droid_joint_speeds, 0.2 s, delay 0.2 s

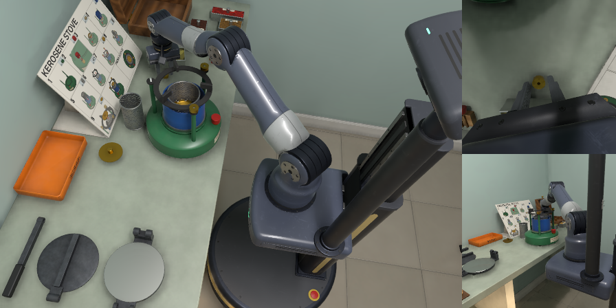R joints 40 70 36 0 75 20, 557 -416 26, 0 0 -100, 87 50 0, 36. Torso joints 458. Base. Camera 266 554 1035, 0 -54 -84, -99 -13 9

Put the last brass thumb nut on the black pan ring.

[0.00, -0.03, 0.08, 0.01, -0.10, 0.00, 0.75, 0.000, 0.000, 0.000, 0.00]
